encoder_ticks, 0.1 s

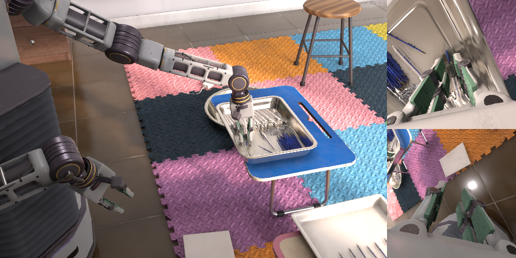R joints 39 27 -58 102 61 -71 -118, 509 53 498, 6 53 -85, -9 -84 -53, 32. L joints 32 41 -9 33 43 -64 -92, 545 713 301, 13 6 -99, -86 -49 -14, 19. Torso joints 15. Camera 1121 -551 1252, -45 70 -56, 86 52 -3
2490,2355,1392,3203,2744,1239,710,32,2406,2519,1949,2418,2537,1323,996,19,15

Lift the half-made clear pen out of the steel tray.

2490,2355,1392,3203,2744,1239,710,32,2407,2519,1949,2417,2536,1324,995,19,15
